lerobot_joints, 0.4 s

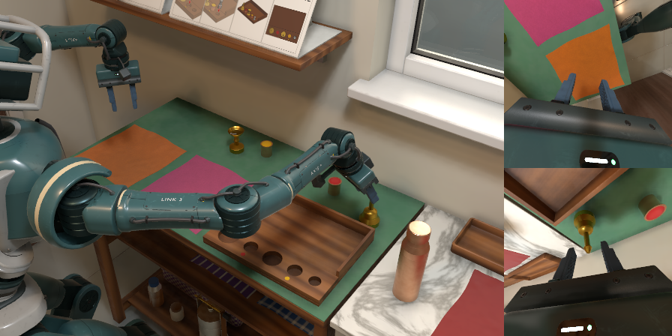R joints 92 59 -90 56 79 -65 21, 617 -563 109, 45 -20 -87, 38 92 -1, 46. L joints 108 31 -86 99 -73 100 -58, 430 101 210, 1 0 -100, -79 62 0, 44. Torso joints 277. Base. Camera -375 -1018 983, 62 51 -60, 63 -78 -2
{"right_j1.pos": 92.1, "right_j2.pos": 59.4, "right_j3.pos": -89.7, "right_j4.pos": 56.3, "right_j5.pos": 78.8, "right_j6.pos": -64.7, "right_j7.pos": 21.3, "right_grip.pos": 42, "left_j1.pos": 107.7, "left_j2.pos": 31.0, "left_j3.pos": -85.6, "left_j4.pos": 99.3, "left_j5.pos": -72.8, "left_j6.pos": 100.4, "left_j7.pos": -57.8, "left_grip.pos": 40, "t1.pos": 276.8, "forward.pos": 0.0, "left.pos": 0.0, "turn_left.pos": 0.0}

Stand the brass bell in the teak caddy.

{"right_j1.pos": 87.5, "right_j2.pos": 53.6, "right_j3.pos": -88.5, "right_j4.pos": 45.0, "right_j5.pos": 80.8, "right_j6.pos": -60.0, "right_j7.pos": 16.0, "right_grip.pos": 42, "left_j1.pos": 107.7, "left_j2.pos": 31.0, "left_j3.pos": -85.6, "left_j4.pos": 99.3, "left_j5.pos": -72.8, "left_j6.pos": 100.4, "left_j7.pos": -57.8, "left_grip.pos": 40, "t1.pos": 276.9, "forward.pos": -0.1, "left.pos": 0.0, "turn_left.pos": 0.0}
